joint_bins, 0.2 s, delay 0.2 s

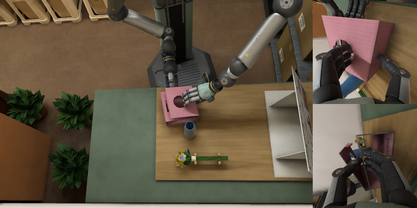R joints -12 17 -60 91 68 -3 -161, 443 -135 905, 97 -15 -19, -18 6 -98, 3, tips 0 -15 146, 23 3 144, 0 5 146, -23 7 147. L joints 77 21 -122 81 -15 14 63, 526 -54 918, -1 -67 -74, 2 74 -67, 70, tips 0 44 145, 23 -43 147, 0 -43 147, -23 -43 147. Torso joints 905. Base. Camera 980 -184 2176, -36 -3 -93, 21 97 -11

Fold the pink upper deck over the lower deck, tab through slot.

121 129 125 132 133 133 127 35 128 128 127 128 130 129 128 129 129 128 128 128 128 128 128 128 128 128 128 142 128 128 128 128 128 128 128 128 128 128 128 128 128 128 128 128
